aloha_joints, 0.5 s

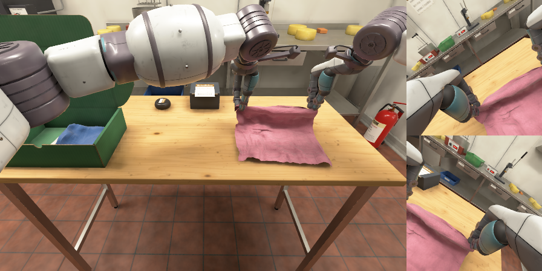R joints 133 62 -91 98 72 -67 40, 840 -363 103, -3 1 -100, 100 0 -3, 0, tips 19 53 153, 31 61 154, 6 62 154. L joints 129 15 -85 88 59 -85 72, 842 -129 103, -3 0 -100, -100 1 3, 0, tips 19 -47 153, 30 -61 155, 6 -61 153. Torso joints 289. Base. Head 0 37. Camera 262 0 412, 80 0 -61, 0 -100 0
[2.245, 0.264, -1.485, 1.530, 1.027, -1.480, 1.260, 0.00, 0.019, -0.047, 0.153, 0.030, -0.061, 0.155, 0.006, -0.061, 0.153, 2.324, 1.077, -1.591, 1.706, 1.264, -1.161, 0.702, 0.00, 0.019, 0.053, 0.153, 0.031, 0.061, 0.154, 0.006, 0.062, 0.154, 0.289, 0.000, 0.000, 0.000, -0.001, 0.650]

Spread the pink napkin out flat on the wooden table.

[2.201, 0.221, -1.510, 1.378, 1.014, -1.393, 1.182, 0.00, 0.025, -0.081, 0.138, 0.028, -0.039, 0.144, 0.007, -0.052, 0.149, 2.261, 0.993, -1.598, 1.560, 1.261, -1.100, 0.652, 0.00, 0.025, 0.085, 0.137, 0.028, 0.038, 0.144, 0.007, 0.053, 0.148, 0.290, 0.000, 0.000, 0.000, -0.001, 0.649]
